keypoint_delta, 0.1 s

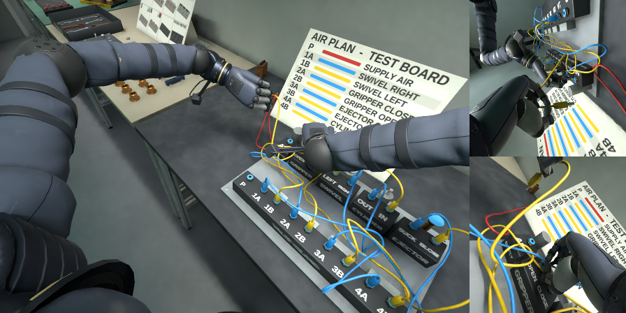R 210 478 446, 22 93 28, 12 -31 94, 0, tips 17 37 107, 19 52 109, 6 43 74, -10 40 66, -22 39 60. L 100 376 532, 83 45 32, -36 1 93, 0, tips 16 -38 107, 19 -50 108, 7 -45 63, -10 -43 55, -22 -42 50. Base. Head 26 49. Camera 529, 0 75 66, 100 0 0

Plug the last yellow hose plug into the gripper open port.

R500501500t501504498i501495497m500500498r500500498l500501498 L500500500t502489494i502510494m500500500r500499500l500500500 B500500500
